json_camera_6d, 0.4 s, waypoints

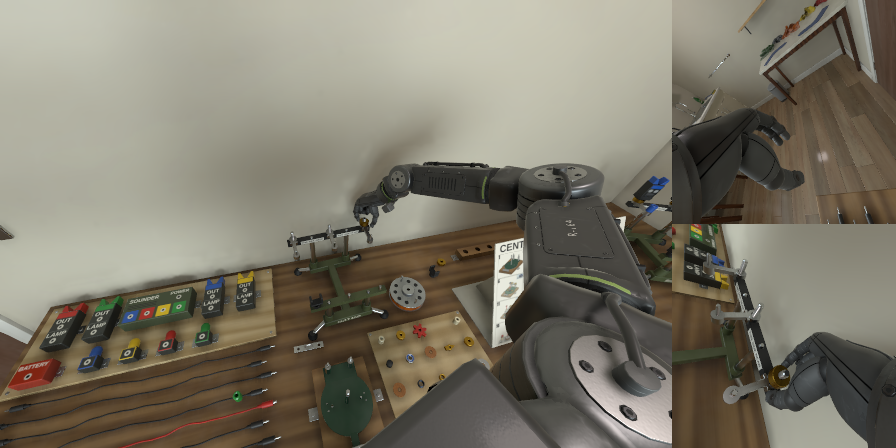R 89 -8 763, 2 75 66, -83 -36 43, 21, tips 13 16 105, 12 63 105, 5 36 56, -8 35 48, -19 34 44. L -801 361 241, 0 74 68, 82 -39 42, 44, tips 12 -11 105, 20 -67 105, 6 -68 105, -8 -34 55, -18 -33 50. Base. Head -30 43. Camera 1539, 0 -73 -68
{"right": {"position": [0.089, -0.008, 0.763], "rotation": [-0.564, 0.550, -0.616, -0.826, -0.361, 0.434], "gripper": 0.021, "thumb": [0.013, 0.016, 0.105], "index": [0.012, 0.063, 0.105], "middle": [0.005, 0.036, 0.056], "ring": [-0.008, 0.035, 0.048], "little": [-0.019, 0.034, 0.044]}, "left": {"position": [-0.801, 0.361, 0.241], "rotation": [-0.573, -0.554, 0.603, 0.819, -0.390, 0.420], "gripper": 0.044, "thumb": [0.012, -0.011, 0.105], "index": [0.020, -0.067, 0.105], "middle": [0.006, -0.068, 0.105], "ring": [-0.008, -0.034, 0.055], "little": [-0.018, -0.033, 0.050]}, "base": [0.000, 0.000, 0.000], "head": [-0.531, 0.752]}

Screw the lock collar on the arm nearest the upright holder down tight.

{"right": {"position": [0.087, -0.010, 0.763], "rotation": [-0.064, 0.666, -0.744, -0.998, -0.048, 0.043], "gripper": 0.021, "thumb": [0.013, 0.016, 0.105], "index": [0.012, 0.062, 0.105], "middle": [0.005, 0.036, 0.062], "ring": [-0.008, 0.034, 0.053], "little": [-0.017, 0.033, 0.049]}, "left": {"position": [-0.801, 0.361, 0.242], "rotation": [-0.573, -0.554, 0.604, 0.819, -0.390, 0.420], "gripper": 0.044, "thumb": [0.012, -0.011, 0.105], "index": [0.020, -0.067, 0.105], "middle": [0.006, -0.068, 0.105], "ring": [-0.008, -0.034, 0.055], "little": [-0.018, -0.033, 0.050]}, "base": [0.000, 0.000, 0.000], "head": [-0.530, 0.752]}
